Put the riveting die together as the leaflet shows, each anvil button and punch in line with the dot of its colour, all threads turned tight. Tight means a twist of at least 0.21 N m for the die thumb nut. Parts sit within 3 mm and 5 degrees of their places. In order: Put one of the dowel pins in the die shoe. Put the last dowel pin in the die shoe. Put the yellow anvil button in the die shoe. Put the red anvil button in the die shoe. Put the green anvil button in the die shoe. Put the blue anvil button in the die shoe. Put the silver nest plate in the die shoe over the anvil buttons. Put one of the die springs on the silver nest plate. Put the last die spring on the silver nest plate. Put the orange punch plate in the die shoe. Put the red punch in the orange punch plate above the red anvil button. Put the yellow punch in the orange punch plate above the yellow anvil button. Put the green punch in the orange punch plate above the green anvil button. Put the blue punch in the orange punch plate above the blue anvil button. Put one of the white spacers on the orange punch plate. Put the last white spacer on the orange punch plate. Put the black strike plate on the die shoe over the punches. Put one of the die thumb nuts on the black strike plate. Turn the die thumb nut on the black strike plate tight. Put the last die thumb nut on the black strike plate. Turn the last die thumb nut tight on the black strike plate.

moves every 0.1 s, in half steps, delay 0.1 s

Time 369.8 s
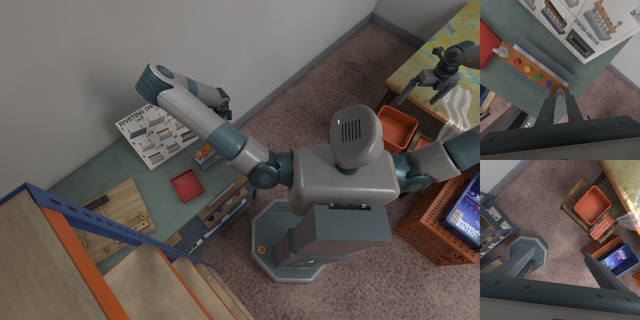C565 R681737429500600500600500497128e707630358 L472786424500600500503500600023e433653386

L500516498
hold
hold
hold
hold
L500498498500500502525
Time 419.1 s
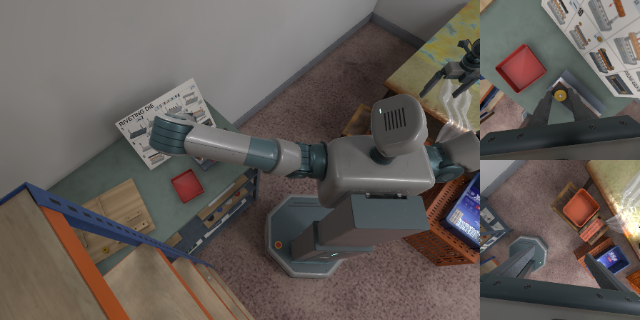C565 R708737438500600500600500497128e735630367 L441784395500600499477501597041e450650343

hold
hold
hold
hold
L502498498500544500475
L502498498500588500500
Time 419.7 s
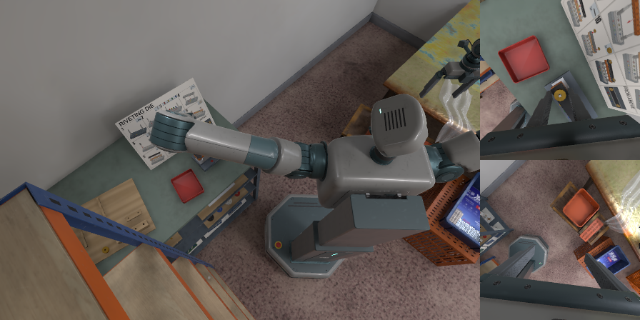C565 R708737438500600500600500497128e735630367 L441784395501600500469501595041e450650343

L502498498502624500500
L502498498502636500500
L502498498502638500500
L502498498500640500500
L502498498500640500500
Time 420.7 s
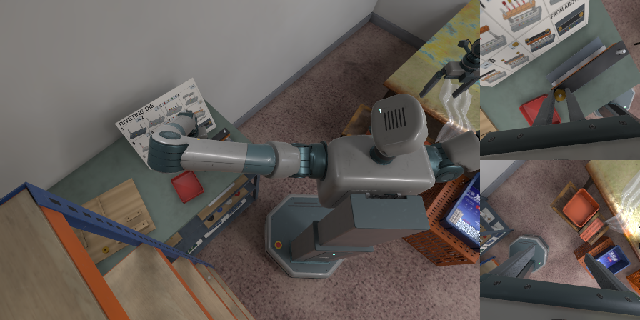C565 R708737438500600500600500497128e735630367 L441784395500600499599500516027e446660332

L499498496500640498500
L499498496500640498500
L499498496500642498500
L499498496500642500500
L499498496500640500500
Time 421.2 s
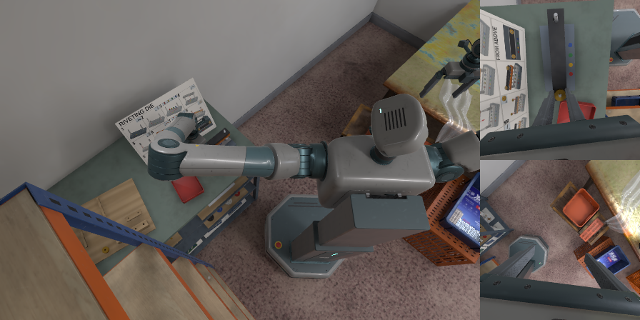C565 R708737438500600500600500497128e735630367 L441784395500600500568500427027e445664329

L499498496500640500500
L497500496500640500500
L497500496500640498500
L498500498500640498500
L498500498500640498500
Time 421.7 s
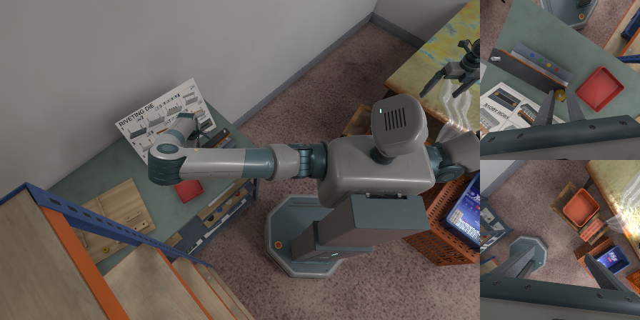C565 R708737438500600500600500497128e735630367 L441784395500600500477500403027e444666327

L498500498502640500500
L498500498502634500500
L498500498502598500500
hold
hold
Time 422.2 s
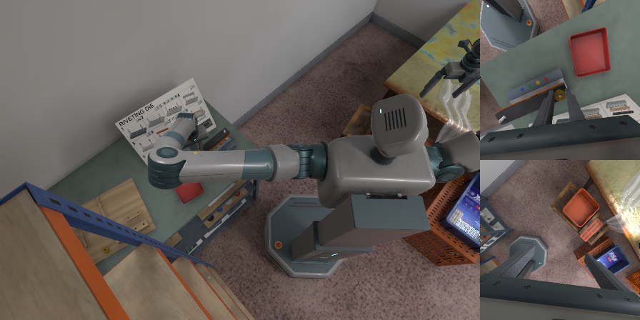C565 R708737438500600500600500497128e735630368 L441784395500600499407500464027e444669325

hold
hold
hold
L500498498500456500514
L500498498500412500500
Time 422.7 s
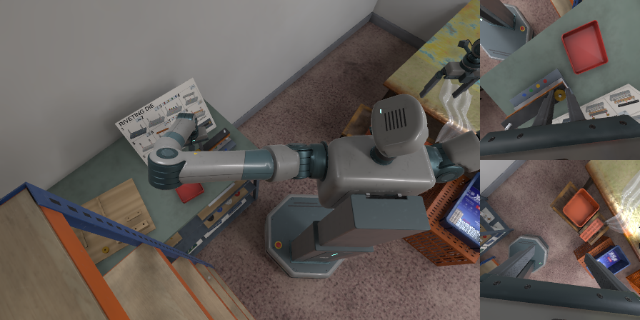C565 R708737438500600500600500497128e735630368 L441784395500600499405500468029e444669325

L500498500500376500500
L502498500500364500500
L502498500500360502500e501494506
L502498498500360502500
L502498498500360502500
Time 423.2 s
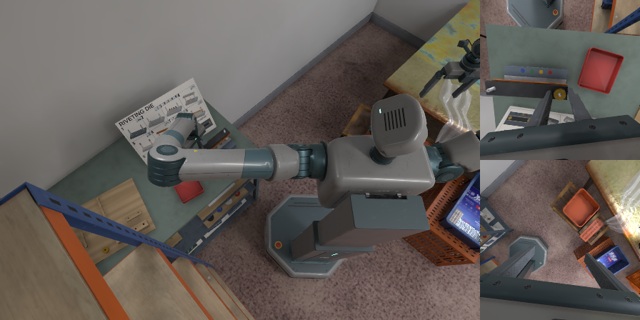C565 R708737438500600500600500497128e735630368 L441784395500600499452500412041e444667327

L502498498500360500500
L502498498500360500500
L502498498500360500500
L502496498500360502500
L502496498500360502500
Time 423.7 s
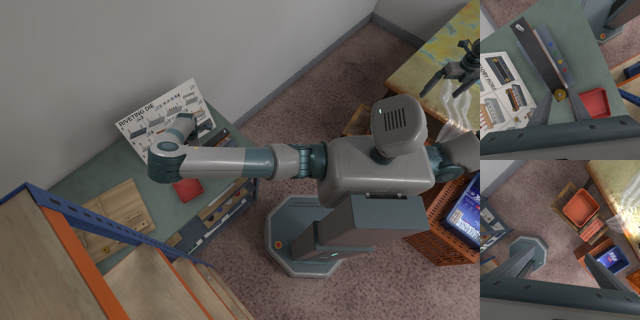C565 R708737438500600500600500497128e735630368 L441785395501600500546499411041e445665328

L502496498500360502500
L502498498500360500500
L502498498500360500500
L500498498500358500500
L502498498500358500500
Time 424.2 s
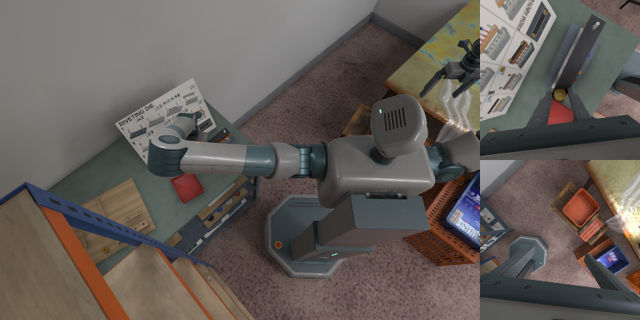C565 R708737438500600500600500497128e735630368 L441784395500600500599500489041e446661331

L502498498500360500500
L502498498500360500500
L502496500500360500500
L500496498500360500500
L502498498500360500500
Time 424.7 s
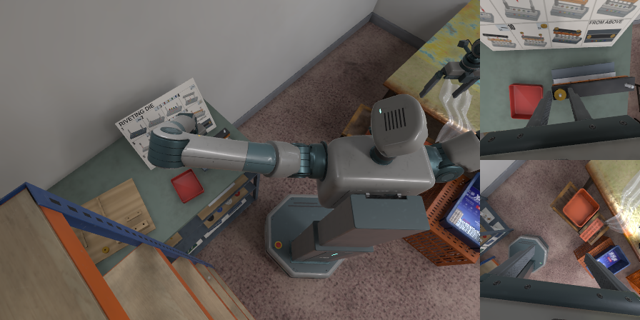C565 R708737438500600500600500497128e735630367 L441784395500600500556500583041e448655337

L502498498500360500500
L502498500500366502500e516468542
L502496498500402502500
hold
L502498498
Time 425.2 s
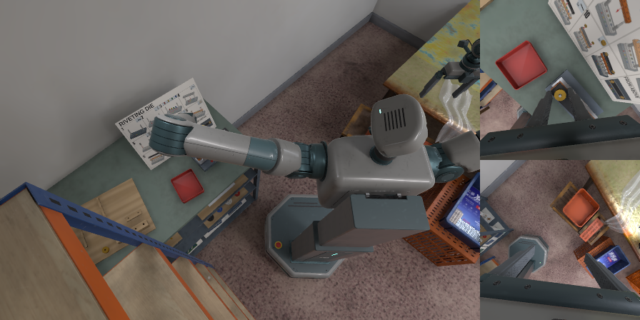C565 R708737438500600500600500497128e735630367 L441784395500600499473500596041e450650343

hold
hold
hold
L502498500500544500475
L502498500500588498500
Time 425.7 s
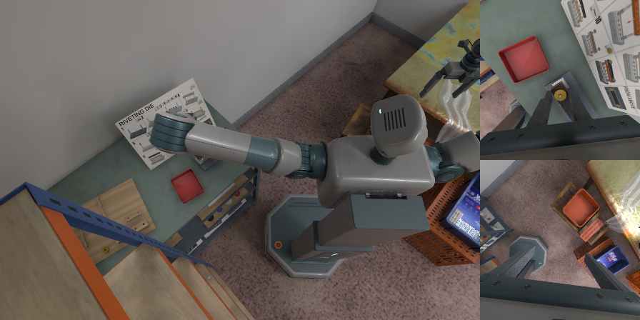C565 R708737438500600500600500497128e735630367 L441784395500600500468500595041e450650343

L502498498500622498500
L502498498500636498500
L502498498500640500500
L502498498502640500500
L502498498502640500500
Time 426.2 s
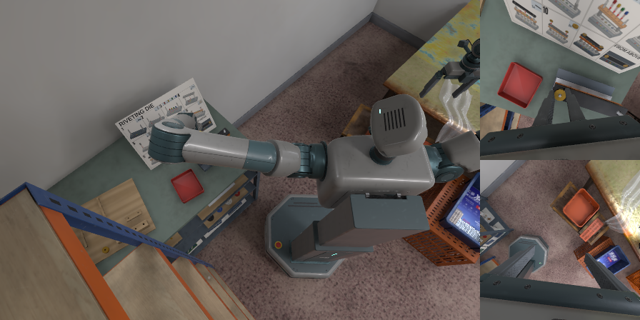C565 R708737438500600500600500497128e735630367 L441784395500600499541501591027e448655337

L502498498502640498500
L501498496500640498500
L501498496500640498500
L501498496500640500500
L501498496500640500500
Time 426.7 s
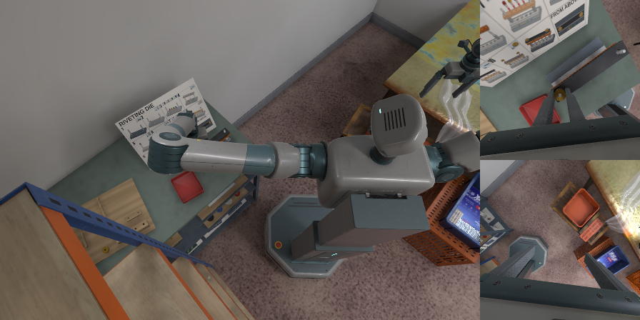C565 R708737438500600500600500497128e735630367 L441784395500600500600500507027e446661331

L499498496500640500500
L499498496500640498500
L499498496500642498500
L499498496500642500500
L499498496500640500500
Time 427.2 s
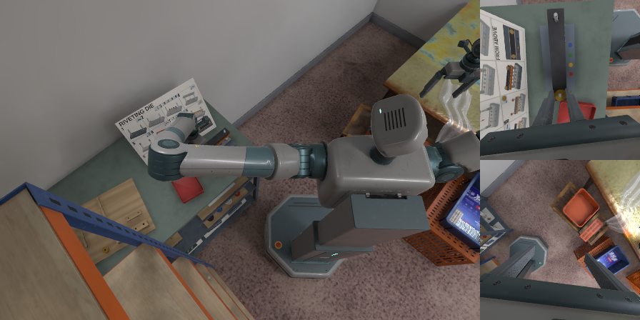C565 R708737438500600500600500497128e735630367 L441784395500600500568500427027e445664329

L499498496500640500500
L499498496500640500500
L497498496500640500500
L498498498500640500500
L498498498500640500500
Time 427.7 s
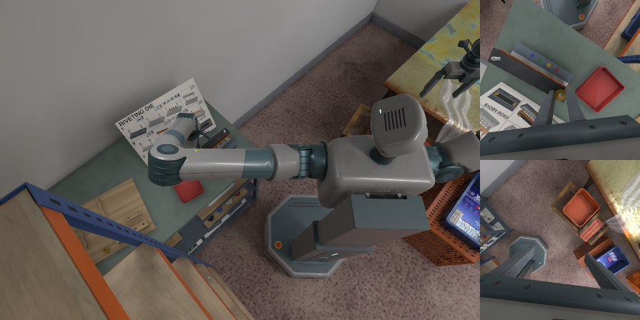C565 R708737438500600500600500497128e735630367 L441784395500600500477500403027e444667326

L498498498500640500500
L498498498500634498500
L500498498500598498500
hold
hold
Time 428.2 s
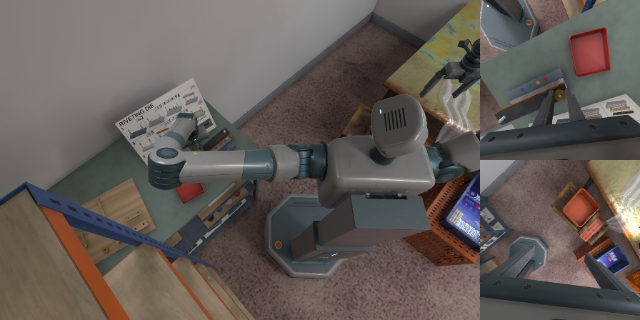C565 R708737438500600500600500497128e735630367 L441784395500600499408500460027e444669325

L500498498502506500500
hold
hold
hold
L500498498500456500514
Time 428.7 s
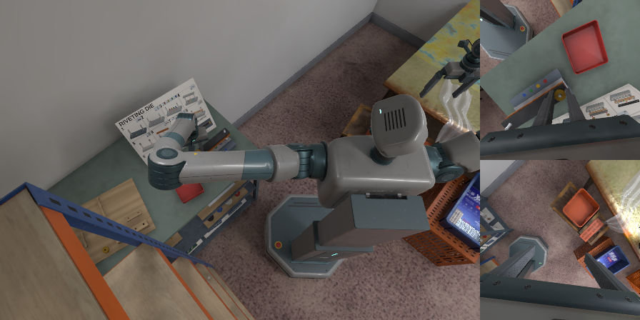C565 R708737438500600500600500497128e735630367 L441784395500600500405500469027e444669325

L500498498500412500500
L500498500500376500500
L502498500500364500500
L502498500500360502500e501492508
L502498498500360502500
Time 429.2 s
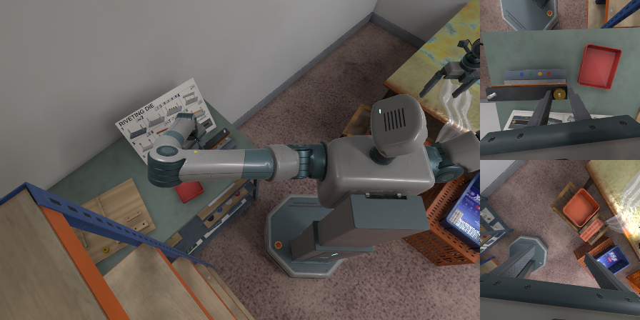C565 R708737438500600500600500497128e735630367 L441784395501600500444500417041e444667326

L502498498500360502500
L502498498500360500500
L502498498500360500500
L502498498500360500500
L502496498500360500500
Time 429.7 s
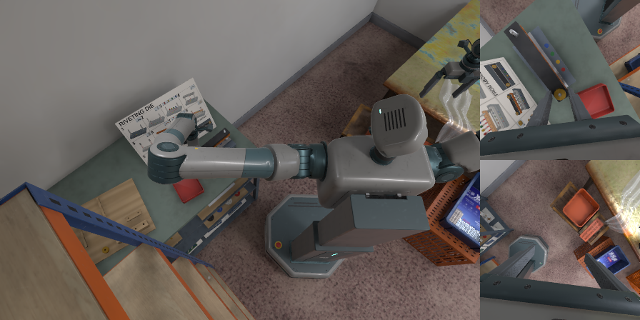C565 R708737438500600500600500497128e735630367 L441785395500600500537500407041e444665328

L502496498500360500500
L502496498500360500500
L502498498498360500500
L502498498498358500500
L502498498498358502500
